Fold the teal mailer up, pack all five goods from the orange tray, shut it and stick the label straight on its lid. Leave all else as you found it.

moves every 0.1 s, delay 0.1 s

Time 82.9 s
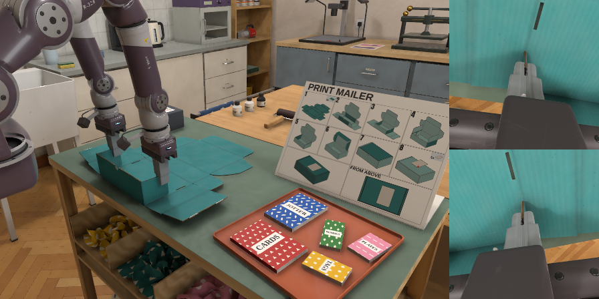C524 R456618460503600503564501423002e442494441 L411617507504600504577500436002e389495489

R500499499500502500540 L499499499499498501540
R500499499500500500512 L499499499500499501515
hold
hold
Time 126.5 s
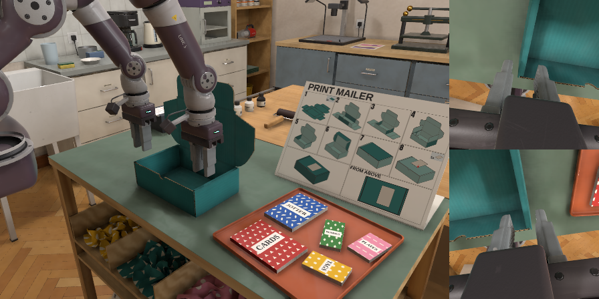C524 R485603445500600500574500433030e454487422 L439603486500600500574500433030e398491472

hold
hold
B501498500
B503490501
B506478503
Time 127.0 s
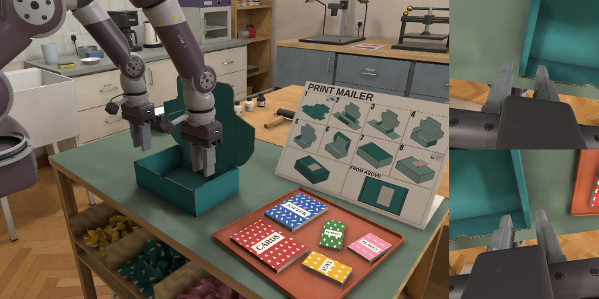C524 R485603445500600500574500433030e455487421 L439602486500600500574500433030e399491471

B509465504
B512453505
B515445507
B516440508
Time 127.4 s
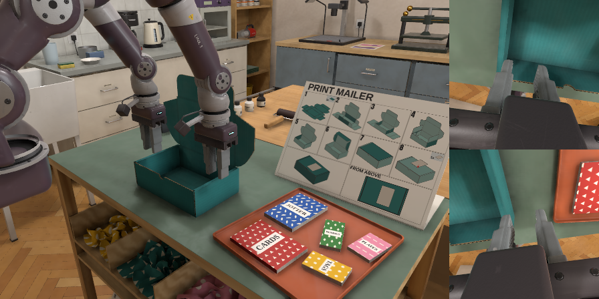C524 R496603440500600500575499434030e466487416 L450603480500600500575499433030e409491465

B517437507
B517438507
B516442507
B513449506
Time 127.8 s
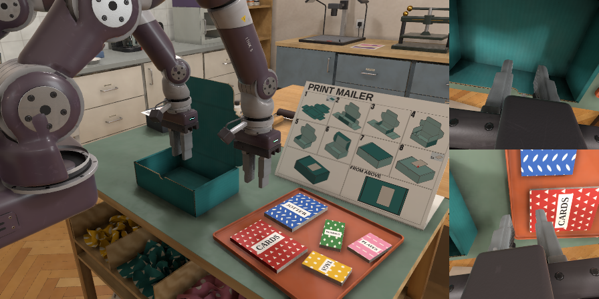C524 R522603428500600500576500436030e494487403 L475603468500600500576500435030e436491451

B510460504
B508472503
B505485502
hold
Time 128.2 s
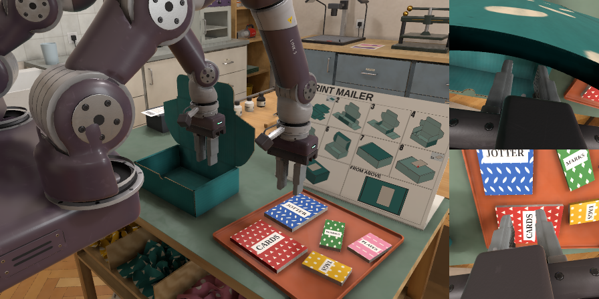C524 R535603422500600500577500436030e504486399 L487603461500600500577500436030e446491446

hold
hold
hold
hold
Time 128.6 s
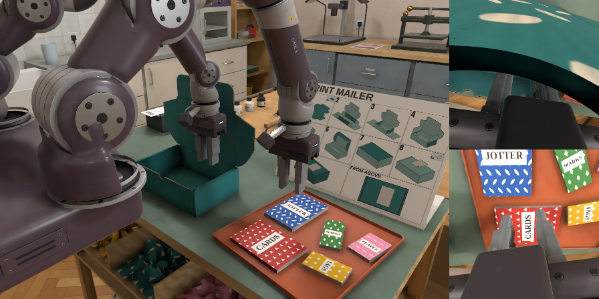C524 R535603423500600500577500437030e506487398 L487602462500600500577500436030e447491445

hold
hold
hold
R501504505500502500500 L491499504
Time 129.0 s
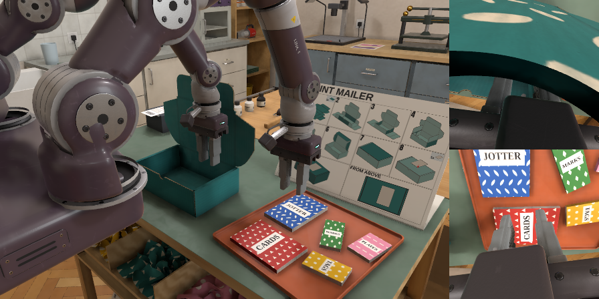C524 R536603422500600500577500436030e506487398 L488603461500600500577500436030e447491445

R504511512500504500500 L482499508
R508521523500506500500 L470498515
R511529531500508499500 L459498521
R511531533501508499500 L451498524
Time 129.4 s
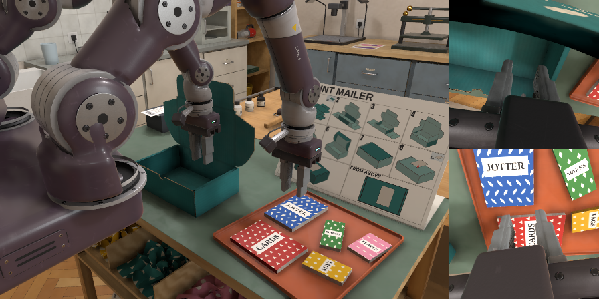C524 R539609429499600499573500432030e509497404 L479602466500600500577500436030e442487449

R510528530501508499540 L447498525500501501500
R507519520501505499540 L446497525
R504510511501503499540 L447497526501501501500
R502503504501501499532 L447497526501502500500
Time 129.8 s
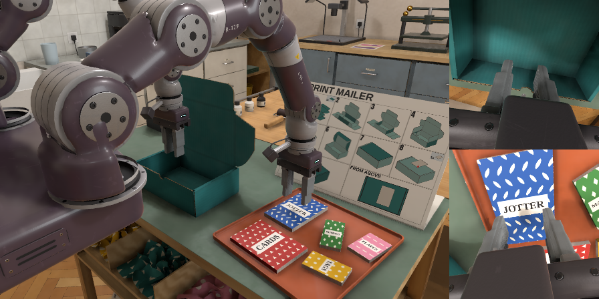C524 R542620440500600499566499425070e511508410 L458602476500600499576499435030e431482457

R500501501 L446498525
L448498525501501501500
L453498523501501501500
L465498517500501501500
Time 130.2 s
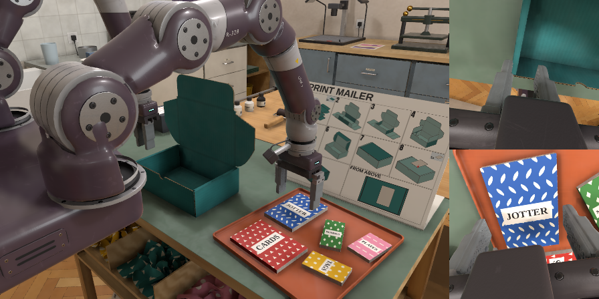C524 R543621441500600500566500425094e511509410 L439601485501600500575499434030e421480464

L476499511500501501500
L487499506
hold
hold
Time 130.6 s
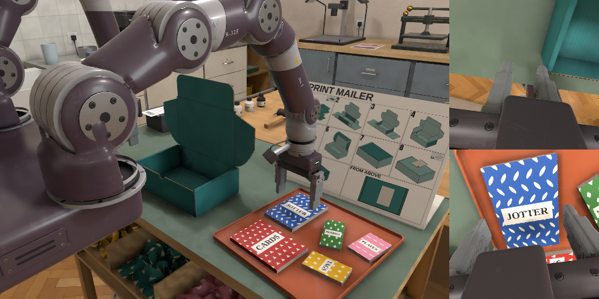C524 R543621441500600500566500425094e511509410 L428601491501600499574499433030e414479468

hold
hold
hold
R500499499 L501499500
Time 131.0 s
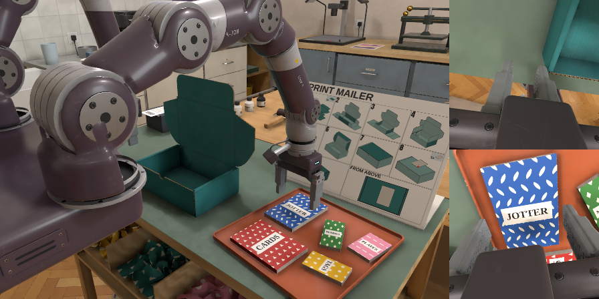C524 R543621441500600500566500425094e511509410 L428601491501600500574499433030e414479467

hold
hold
R500499499
hold
hold
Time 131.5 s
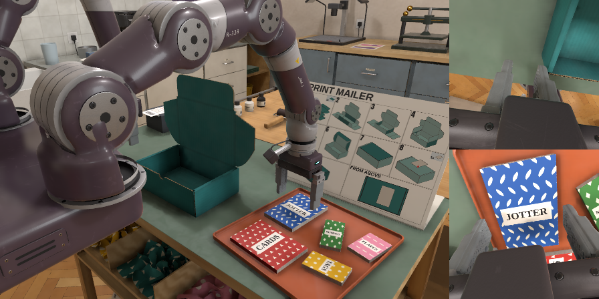C524 R543621440500600500566500425094e511509410 L429601491501600500574499433030e414479467

R500501498502500502500
R500504497504500503500
R500509496506500505500
R499513496506500505500
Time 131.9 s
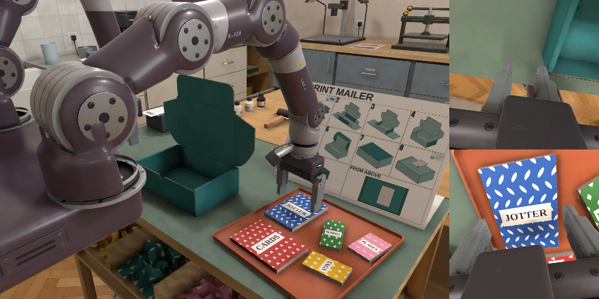C524 R543622440497600503566504425094e512510409 L429601491501600500574499433030e414479467

R499513497505500504500
R499511499503500502500
R498507501
R497504502
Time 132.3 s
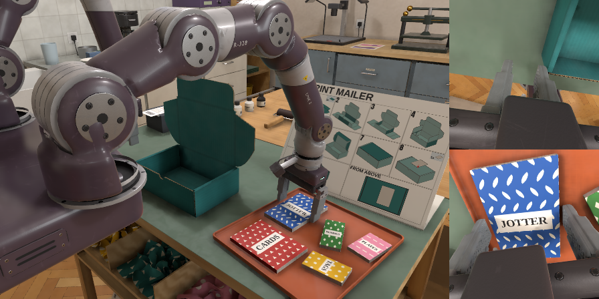C524 R543628439492599509565512425094e515515407 L429601491501600500574499433030e414479467

R497501502498500498500
R498501502496500496500
R499502501495500496500
R499502500495500496500
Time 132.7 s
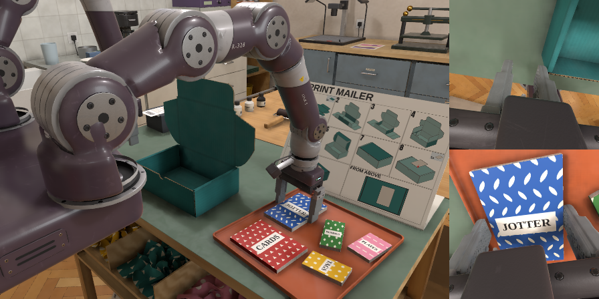C524 R542629440496600504566506425094e513515410 L429601491501600500574499433030e414479467

R500501499496500496500
R499501499497500497500
hold
hold
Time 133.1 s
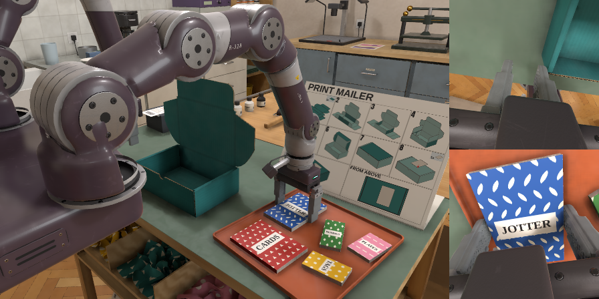C524 R542630440500600500566500425094e512516411 L429601491501600500574499433030e414479467

hold
R500499499500500500489
hold
hold
hold
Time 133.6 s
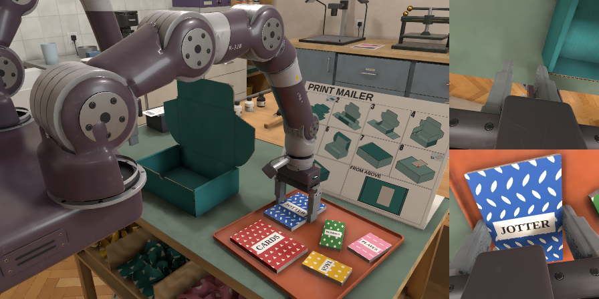C524 R542630440500600500566500425090e512516411 L429601491501600500574499433030e414479467

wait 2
R500491499500499500500
R499480498500496500500
R495466496500488500500
R488458493500480500500
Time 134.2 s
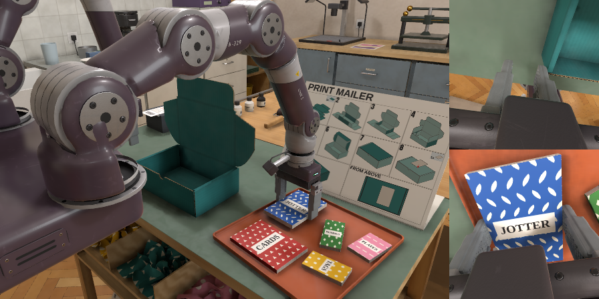C524 R542625440500600500569500428090e511509410 L429601491500600500574499433030e414479467

R476458490499473500500
R463466486499468500500
R453476485499466500500
R447485487499466501500
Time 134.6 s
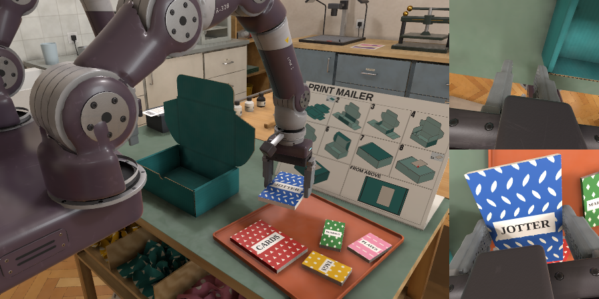C524 R531609435501600501592499461090e502492407 L429601491500600500574499433030e414479467

R444490497499465501500
R445493508499465501500
R448496521499465501500
R451498531500465501500
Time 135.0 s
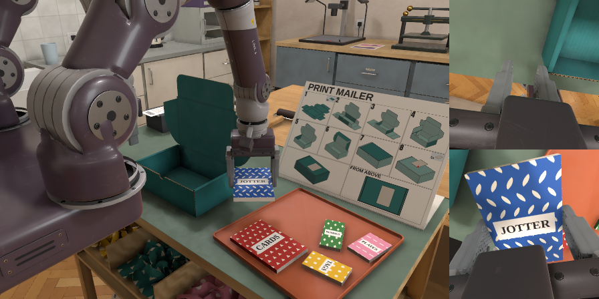C524 R509605436501600500600499510090e489485410 L429601491500600500574499433030e414479468

R454499538500465501500
R456499541500466501500
R456499541500468500500
R457499542501472500500
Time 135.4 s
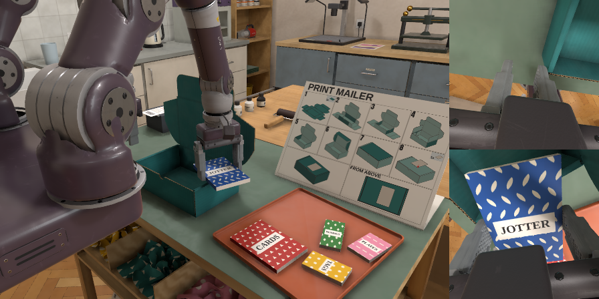C524 R491605451501600499583500555090e476488419 L429601491500600500574499433030e414479467

R458503541501481501500
R461509539501489501500
R469522534
R478534527
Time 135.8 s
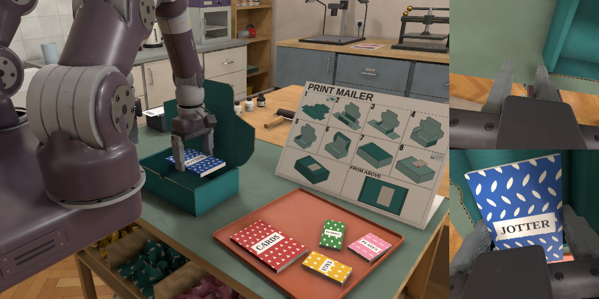C524 R475608468501600499567500574090e467497427 L429601491501600500574499433030e414479467

R489541517
R497541509
R500533503 L500499498
R500523500
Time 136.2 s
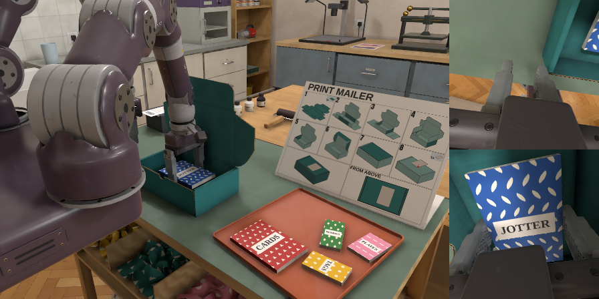C524 R471624475500600499567500574090e466512433 L429601491501600500574499433030e414479467

R500513499
R500508499500500500514
hold
R500501499
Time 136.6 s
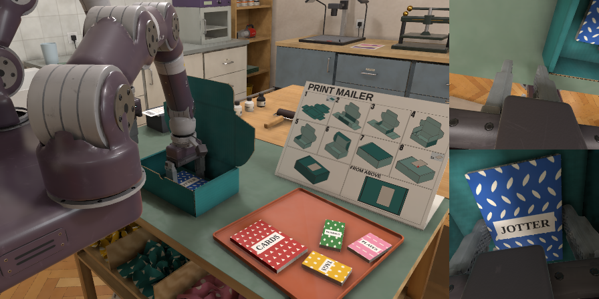C524 R471630475500600500567500574094e466516434 L428601491501600500574499433030e414479467

hold
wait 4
R501500498
hold
hold
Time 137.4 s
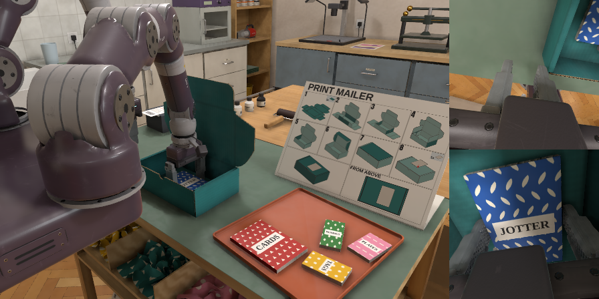C524 R471630475500600500567500574094e466516434 L428601491501600500574499433030e414479467

R500500498
hold
R500498498
R500491498
R500481499
R501467498
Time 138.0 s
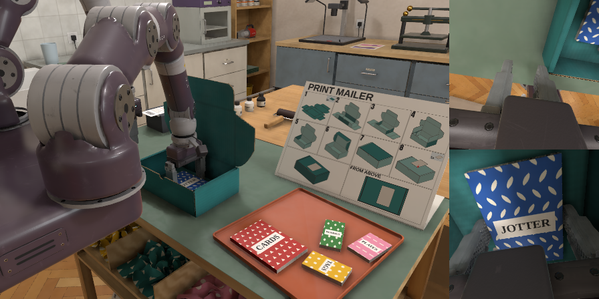C524 R471629474500600499567500574094e466515434 L429601491501600500574499433030e414479467

R503456495
R509453489
R516457481500502500500
R526470470500509500500
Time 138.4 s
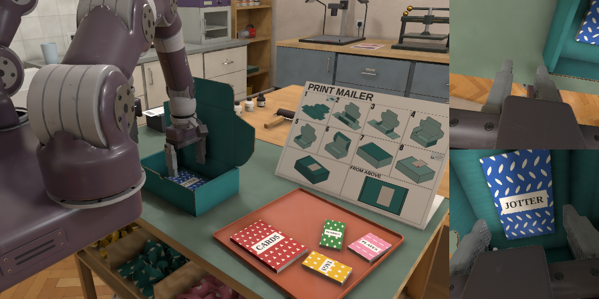C524 R473611472500600500567499574094e467497427 L428601491501600500574499433030e414479468

R533483462499519500500
R537493457499533501500
R539498455500544500470
R539501454500550500500
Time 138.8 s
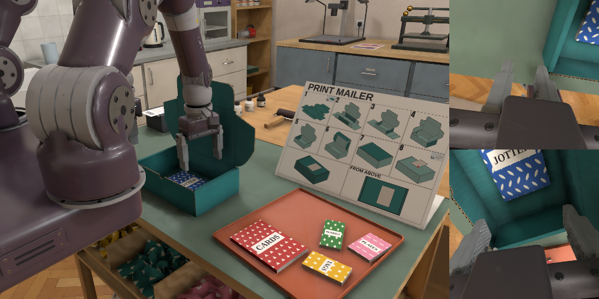C524 R485605459500600500584500554094e474490421 L429601491501600500574499433030e414479468

R539501454499552500500
R539502455499553500500e531494483 Le500500499
R539505456500553500500
R540508456500554500500
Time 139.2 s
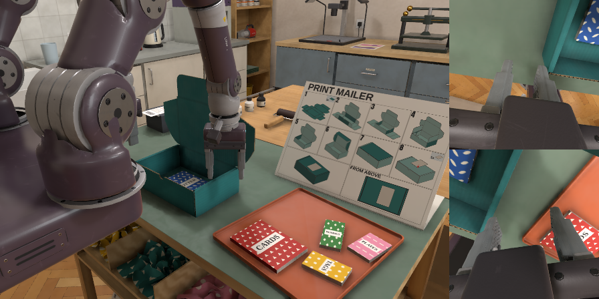C524 R503606439500600500597500474064e489485411 L429601491501600500574499433030e414479467

R540510456500553500500
R540511456500554500500
R539512457500553499500
R539513457499553499500
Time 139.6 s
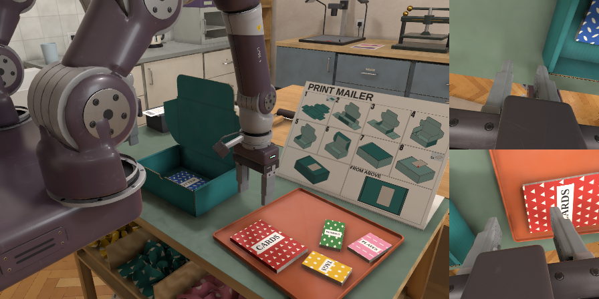C524 R517609423499600501560501420064e499487404 L429601491501600500574499433030e414479467

R539514457499553500500
R540513456500554500500
R539513457500552499500
R537512458500544499500
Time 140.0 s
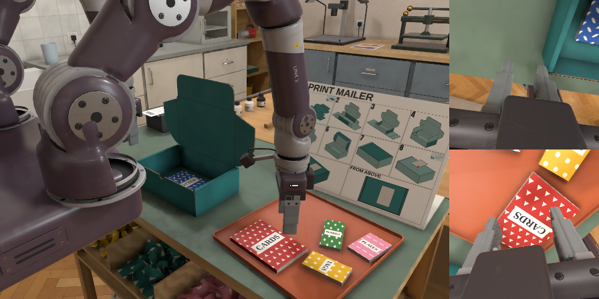C524 R535616404499600501478500402064e515494390 L429601491501600500574499433030e414479467

R535511462500535499500
R527508470499522499500
R517505480499511499500
R508502490
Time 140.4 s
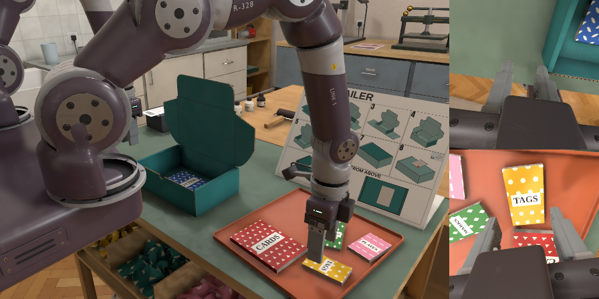C524 R548620391499600500439500420064e522499381 L429601491501600500574499433030e414479467

hold
R500499499
hold
hold
